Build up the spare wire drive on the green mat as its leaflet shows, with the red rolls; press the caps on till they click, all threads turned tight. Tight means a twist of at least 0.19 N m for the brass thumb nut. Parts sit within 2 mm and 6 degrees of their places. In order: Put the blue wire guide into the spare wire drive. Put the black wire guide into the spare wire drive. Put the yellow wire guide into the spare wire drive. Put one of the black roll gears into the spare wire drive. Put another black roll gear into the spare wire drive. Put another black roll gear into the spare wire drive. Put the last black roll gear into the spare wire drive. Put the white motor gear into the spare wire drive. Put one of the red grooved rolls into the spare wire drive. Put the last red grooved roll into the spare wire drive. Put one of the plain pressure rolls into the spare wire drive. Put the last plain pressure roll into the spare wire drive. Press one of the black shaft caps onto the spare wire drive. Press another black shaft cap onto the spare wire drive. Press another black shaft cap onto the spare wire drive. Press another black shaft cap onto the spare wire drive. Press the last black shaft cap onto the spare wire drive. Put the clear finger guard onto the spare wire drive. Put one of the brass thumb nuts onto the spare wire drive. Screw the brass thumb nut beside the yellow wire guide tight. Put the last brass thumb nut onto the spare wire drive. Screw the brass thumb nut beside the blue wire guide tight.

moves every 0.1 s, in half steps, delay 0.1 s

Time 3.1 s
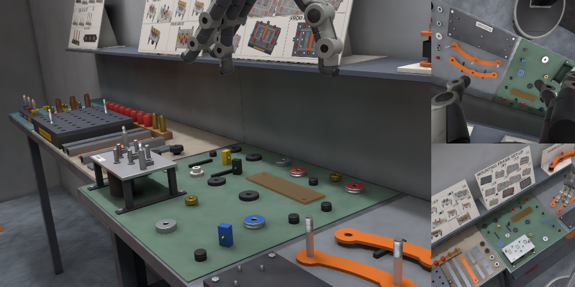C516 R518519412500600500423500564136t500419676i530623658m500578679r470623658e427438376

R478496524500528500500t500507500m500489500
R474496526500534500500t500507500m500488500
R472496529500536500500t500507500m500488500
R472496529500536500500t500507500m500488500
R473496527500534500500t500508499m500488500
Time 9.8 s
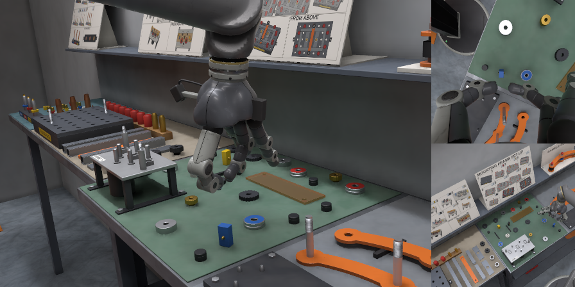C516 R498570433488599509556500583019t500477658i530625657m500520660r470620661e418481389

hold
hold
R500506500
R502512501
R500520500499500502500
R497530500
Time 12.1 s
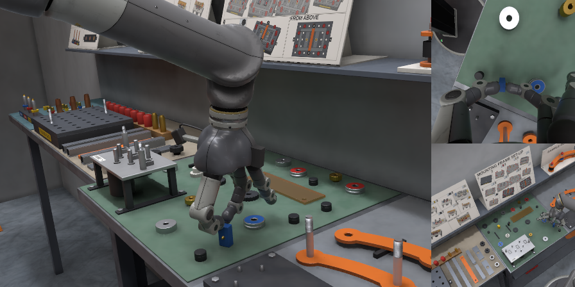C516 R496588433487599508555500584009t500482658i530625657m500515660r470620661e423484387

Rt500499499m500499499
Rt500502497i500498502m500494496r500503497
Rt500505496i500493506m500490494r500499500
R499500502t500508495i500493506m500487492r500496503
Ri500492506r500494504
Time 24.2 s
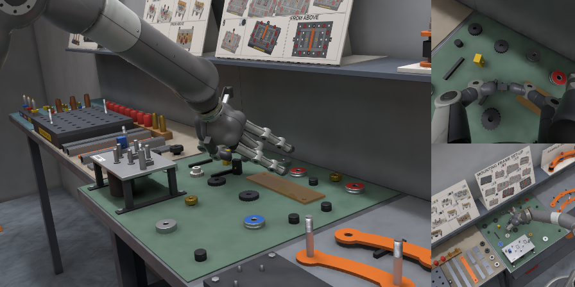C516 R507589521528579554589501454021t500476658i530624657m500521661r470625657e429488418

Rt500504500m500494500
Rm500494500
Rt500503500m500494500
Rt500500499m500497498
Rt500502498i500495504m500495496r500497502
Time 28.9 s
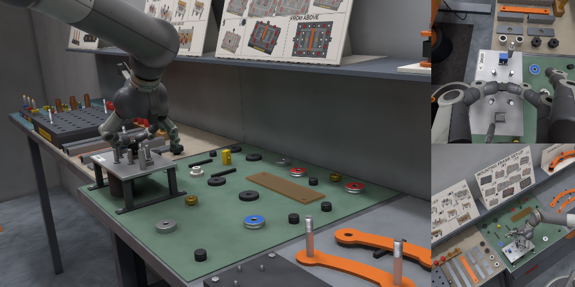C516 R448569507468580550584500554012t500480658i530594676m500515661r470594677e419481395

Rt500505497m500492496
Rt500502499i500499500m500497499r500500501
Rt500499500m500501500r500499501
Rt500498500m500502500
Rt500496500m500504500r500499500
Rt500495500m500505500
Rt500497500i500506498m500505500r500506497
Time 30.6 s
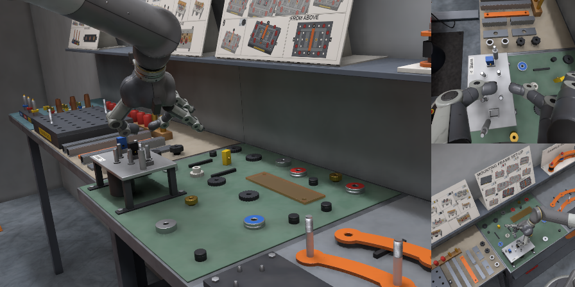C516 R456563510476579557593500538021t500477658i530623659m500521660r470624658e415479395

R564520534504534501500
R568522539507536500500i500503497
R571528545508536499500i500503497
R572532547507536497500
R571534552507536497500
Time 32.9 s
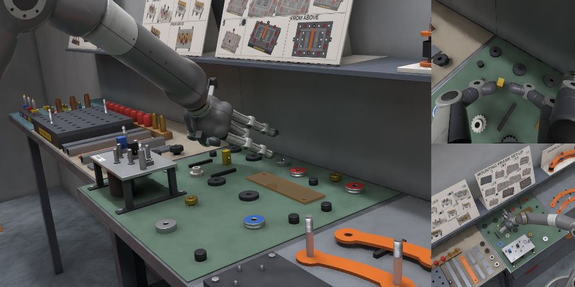C516 R500583537528570566592500461021t500477658i530622659m500521660r470625657e430489421

R498504506498514499500
R498506506498516499500
R499508509500516500500
R501508508500516500500
R505512511498516499500
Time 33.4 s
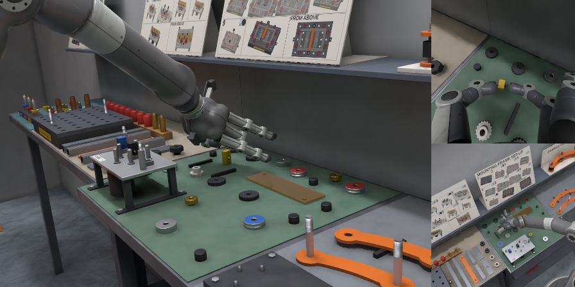C516 R500585539536570562586501449021t500477658i530622659m500521660r470625657e423487428

R505514516498514499500
R507514515
R507510507501504498500
R503504502
R499502502
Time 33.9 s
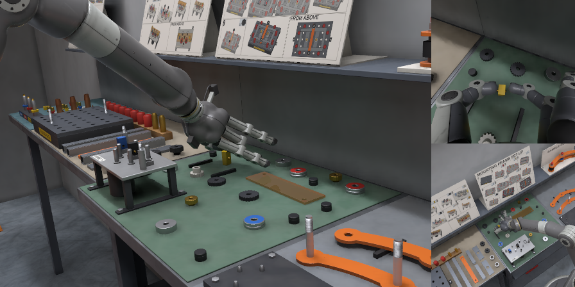C516 R502588542542570558581500441021t500477658i530622659m500521660r470625657e419488437

hold
hold
Rt500504500i500503498m500496500
Rt500505500m500495500
Rm500495500
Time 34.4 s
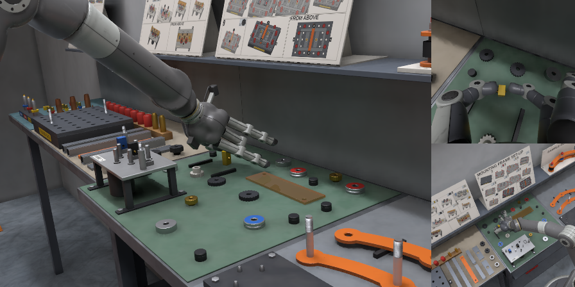C516 R502589542542570558581500441017t500478658i530623658m500519660r470625657e419488438

Rt500504500m500495500
Rt500503500m500495500
Rt500503500m500495500
Rt500499500m500499500
Rt500501499i500498502m500496498r500498502
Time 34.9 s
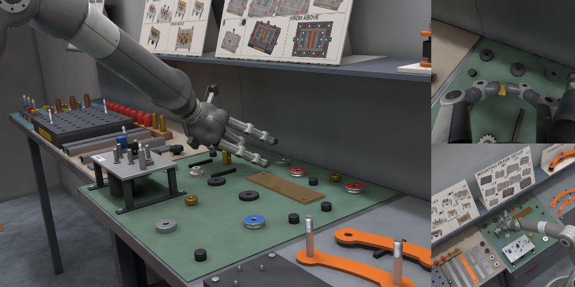C516 R502589542542570558581500441007t500483658i530625657m500513661r470625657e419488438

Rt500503497i500493506m500493495r500493506
Rt500505496i500493506m500491494r500493506
Rt500504497i500492506m500494496r500492506
R500498500t500504499i500492506m500495498r500492506
Ri500492506r500492506
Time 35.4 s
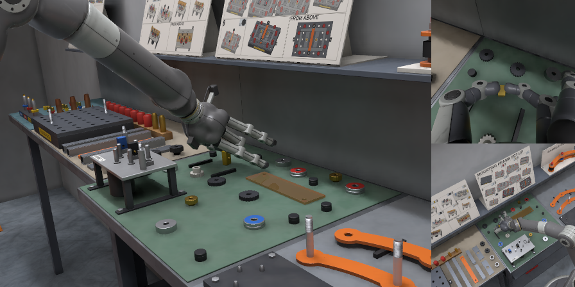C516 R502589542542570558581500441007t500482657i530616664m500512660r470616664e419488438

R500494500i500492505r500492505
R500490500t500504498i500492505m500494497r500492505
R498486499i500492505r500492505
R495482494500502500500t500504498i500492505m500493497r500492505
R485474479500504500500i500492504r500492504
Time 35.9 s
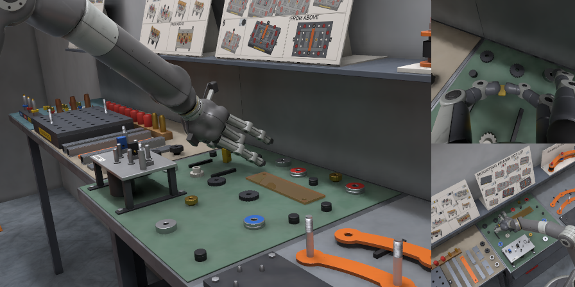C516 R502586542542570558580500441006t500483658i530604672m500513660r470604672e418488437

R471468464499508502500
R460466446497512500500
R448468435497514500500i500496501m500493496r500496501
R445466433499514502500t500506497i500497501m500491495r500497501e424466455
R447464434499514502500t500507496m500489494e430470447
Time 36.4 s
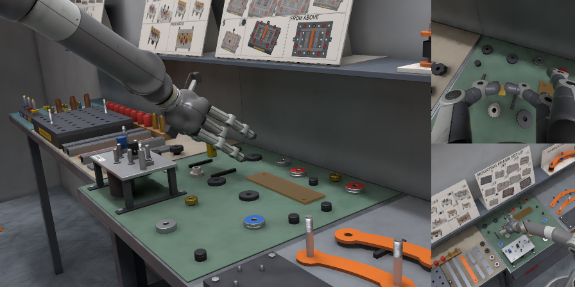C516 R491578529547570553575500433006t500483658i530596676m500512660r470596676e403480431

R451466442497514500500t500508496m500488493e440476447
R452468450497514500500t500508495m500487492
R455468453497512500500t500509495m500486492
R450470449499512502500
R447472444499514502500
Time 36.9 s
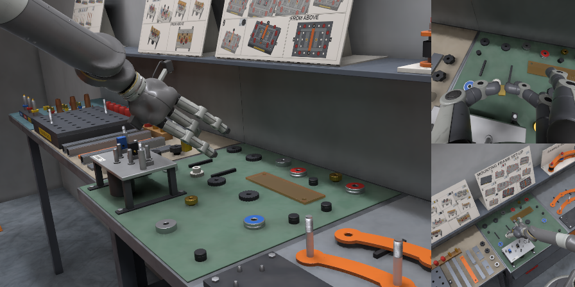C516 R478568514553571547566500425006t500483658i530595676m500512660r470595676e387474415

R445476440497514500500
R441480435497516500500
R443488439499514502500
R452498448499512502500
R467506464497508500500
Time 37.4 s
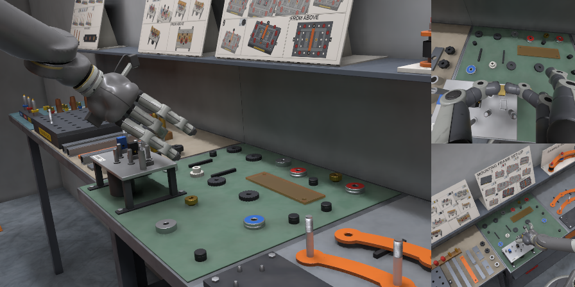C516 R463563497558571540556501417006t500483658i530595676m500512660r470595676e382473392

R481512481497504500500
R492512494
R497506498t500506496m500490494
Rt500504498i500499501m500494497r500499501
hold
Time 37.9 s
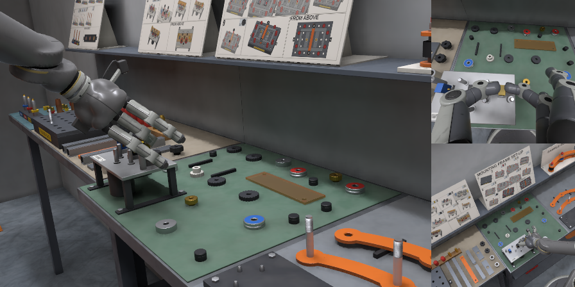C516 R459565493559572538554500416006t500483658i530595676m500512660r470595676e380473387

hold
R500502500
R500506500
R500510500499502502500
R500512500
R499514502
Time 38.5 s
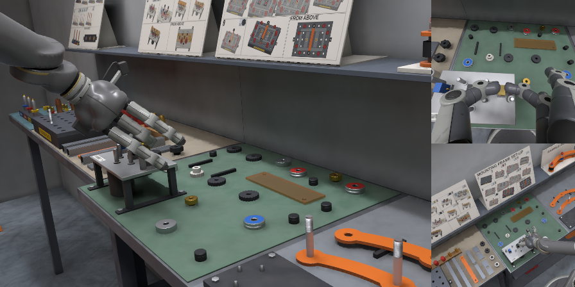C516 R459566493559572537553500415006t500483658i530594677m500512661r470594677e380473388

R500514500
R500508500
hold
hold
R500502500t500502499m500497498
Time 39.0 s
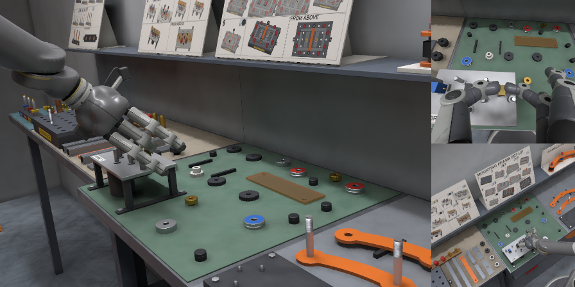C516 R459569493559572537553500415006t500483658i530594677m500512661r470594677e380473389

Rt500500501m500499500
Rt500498500m500502500
Rt500497500m500503500
Rt500496500m500504500
hold
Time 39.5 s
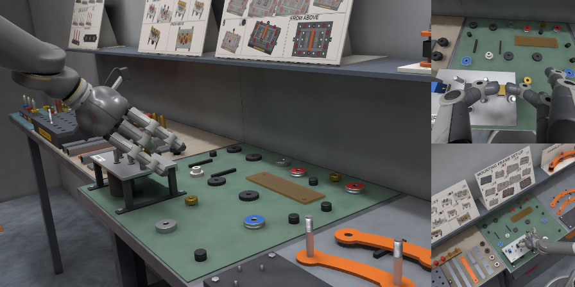C516 R459569493558572537553500415010t500481658i530594677m500514661r470594677e380473389

Ri500506497m500503500r500506497
Rt500501500i500517491r500517491
R500494500i500520488r500520488
R500488500i500516490r500516490
R510482500500504503500i500515489r500515489
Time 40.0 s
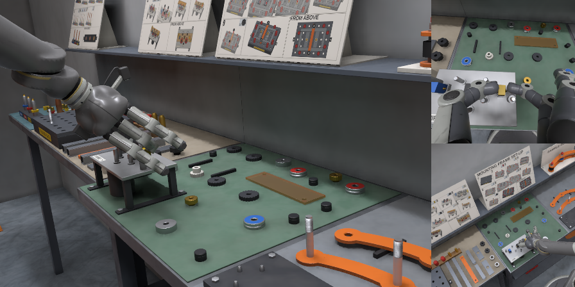C516 R459568493559572537553500415014t500480658i530610668m500518661r470610668e380473389

R524478500498510506500t500500499r500511492
R539486501494516508500i500508494r500508494
R550504499492522511500i500504496r500504497
R560520496492524514500
R567530492494526515500
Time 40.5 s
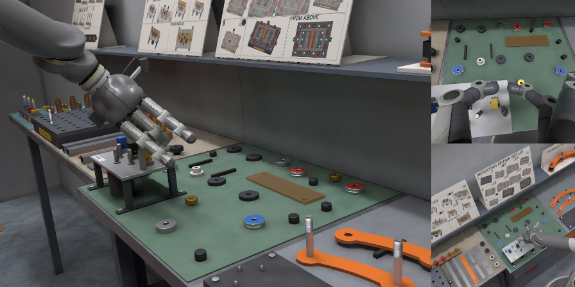C516 R469566493557578525541500409014t500480658i530623658m500518661r470624658e382472396

R573536489493526517500i500503497r500501499
R576540484493526517500i500503497
R578544478494526518500i500503497
R579544476495526521500
R578542478496524519500i500503497r500502498
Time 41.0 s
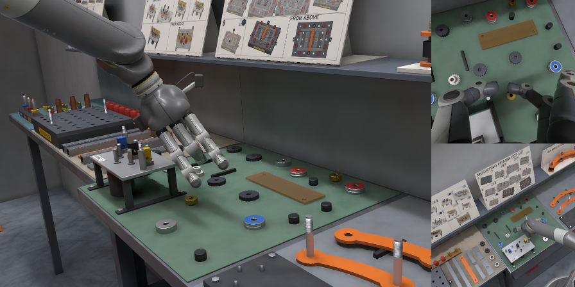C516 R489578487546588507517499401014t500480658i530618663m500518661r470623658e390474419

R574540480498522520500i500503497
R563534481500520517500i500503497
R551526488499518514500i500504496
R535520493500512510500
R521514498499506504500i500506495
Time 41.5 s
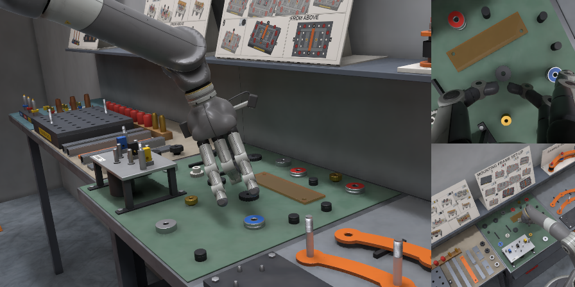C516 R506587483531595497497498400014t500480658i530615665m500518661r470623659e405483437

R510508497499504502500
R503504500
Ri500505496
Ri500505496
Ri500505496
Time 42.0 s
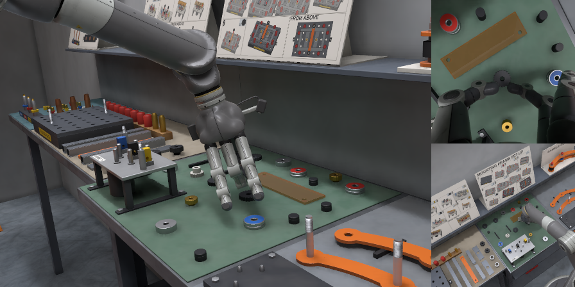C516 R508589482529596496494498400014t500480658i530619662m500518661r470623659e409485440

Ri500504496
Ri500503497
hold
hold
Rt500492500m500508499
R501498498t500484502m500516500
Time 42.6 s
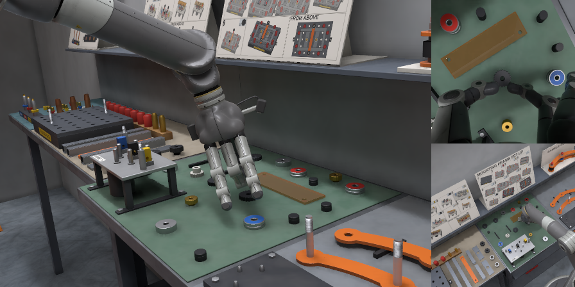C516 R508589482529596496495498400014t500480658i530624657m500518661r470623659e409485440

Rt500484502m500515500
hold
hold
Rt500498500
R500502500t500500499
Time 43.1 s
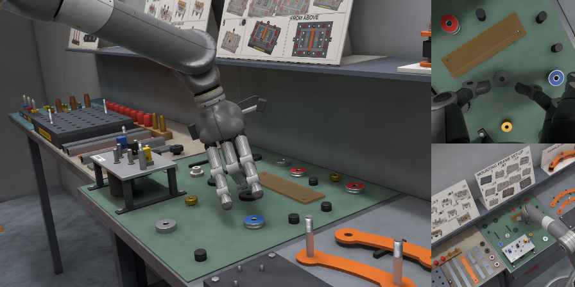C516 R508589482529596496495498400046t500464659i530624657m500534660r470623659e409485440

R502506501
R502508501
R504510501
R506514499
R507516500
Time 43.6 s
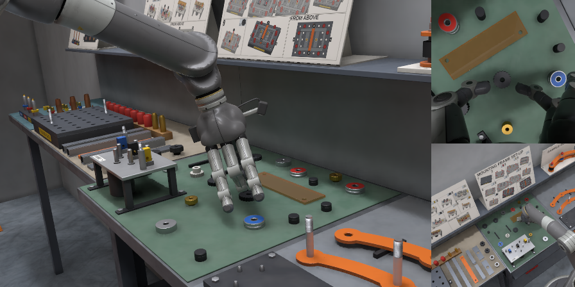C516 R509591482529596496495498400047t500464658i530624657m500534660r470623659e409486440

R504516501
R504514501
R504512498
R504508498
R503506500
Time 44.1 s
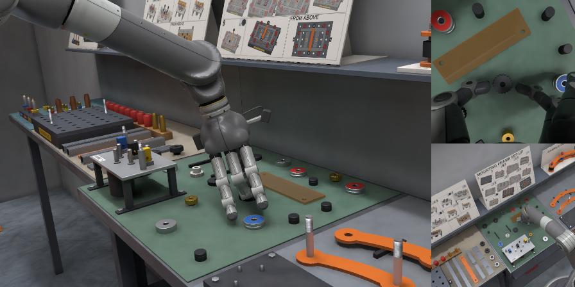C516 R510595482529596496495497400047t500464658i530624657m500534660r470623659e411487442

R502504501
hold
hold
Rt500503500m500497500r500502498
Rt500504500m500496500
Rm500495500
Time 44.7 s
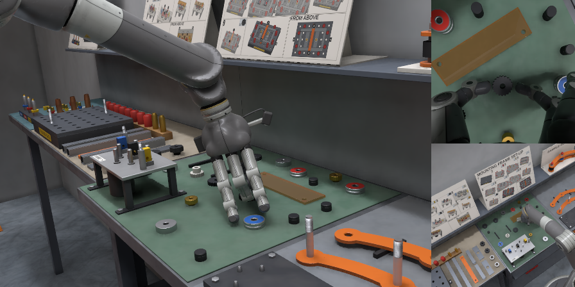C516 R511596482529596496495498400044t500465658i530624657m500533660r470622659e412488442

Rt500506500m500495500
Rt500506500m500495500
Rm500495500
Rt500499500m500495500
Rt500499499m500498499
Rt500502498i500497503m500493497r500501499
